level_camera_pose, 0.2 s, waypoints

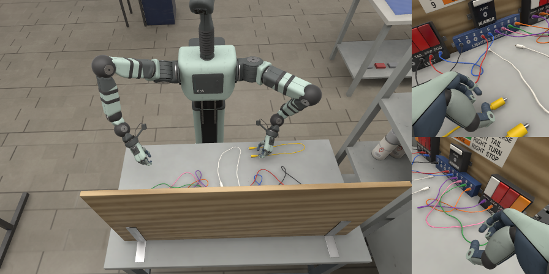R -297 1099 670, 40 91 12, 28 0 -96, 10, tips 14 23 91, 14 55 92, 5 37 62, -8 34 55. L 244 1212 768, -52 85 -6, -10 1 99, 10, tips 15 -24 90, 15 -56 92, 5 -37 62, -8 -34 56. Base. Camera 1247, -2 81 59, 100 3 0
R426775417540591512528500404010t500500500i500500500m500500500r500500500 L561803442448585494490501599010t500500500i500500500m500500500r500500500 B500500500

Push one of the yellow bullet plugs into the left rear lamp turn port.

Rr500500499 L561806442448585494490501599010i499500500 B500500499
